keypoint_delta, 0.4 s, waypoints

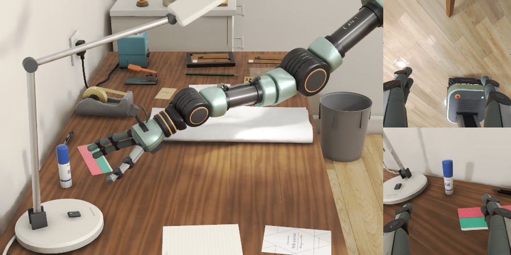R -210 669 1253, -84 41 -35, -37 2 93, 126, tips 0 -75 146, 12 74 147, -12 74 146. L 471 790 913, 0 100 0, -66 0 75, 126, tips 0 75 145, 12 -74 147, -12 -74 147. Camera 1429, -1 42 91, 100 2 0

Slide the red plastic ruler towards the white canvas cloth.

R497503499508518503508519503t500501500i500500500m500500499 L500500500500500500500501500
